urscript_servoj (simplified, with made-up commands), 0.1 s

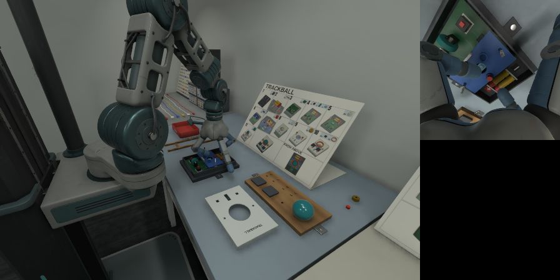R joints 64 -93 17 126 0 37 29, 404 2 833, 0 0 -100, 100 0 0, 43, tips 0 -31 128, 124 0 138, 0 31 128, -124 0 139. Torso joints 551. Base. Camera 122 -572 1224, 37 81 -45, 90 -43 -2
servoj([1.1236, -1.6262, 0.3013, 2.1992, -0.0052, 0.6434, 0.5015])
rq_move(186)
set_thumb([0.000, -0.031, 0.128])
set_index([0.124, 0.000, 0.138])
set_middle([0.000, 0.031, 0.128])
set_ring([-0.124, 0.000, 0.139])
set_torso([0.551])
set_base([0.000, 0.000, 0.0000])

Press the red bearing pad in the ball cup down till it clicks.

servoj([1.1277, -1.6362, 0.2892, 2.2129, -0.0050, 0.6415, 0.5073])
rq_move(187)
set_ring([-0.123, 0.000, 0.139])
set_base([0.000, 0.000, -0.0001])
